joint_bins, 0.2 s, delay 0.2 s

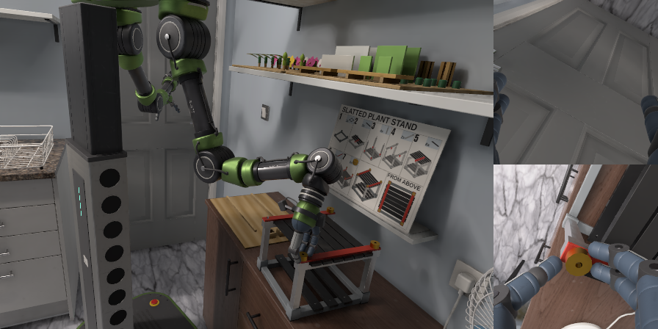R joints 74 15 94 -37 -109 -96, 159 -682 1009, 8 1 -100, 98 16 8, 26, tips 0 -22 144, 12 21 147, -12 22 146. L joints 41 37 76 -30 -114 -46, 531 685 1111, 33 34 -88, -94 6 -33, 126, tips 0 75 145, 12 -74 147, -12 -74 147. Torso joints 771. Base. Camera -440 -1066 1471, 66 68 -32, 73 -67 8

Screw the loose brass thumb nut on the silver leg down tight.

128 120 138 136 160 78 62 128 128 128 128 129 128 128 128 128 128 128 128 128 128 128 255 128 128 128 128 128 128 128 128 128 128 128 128 128
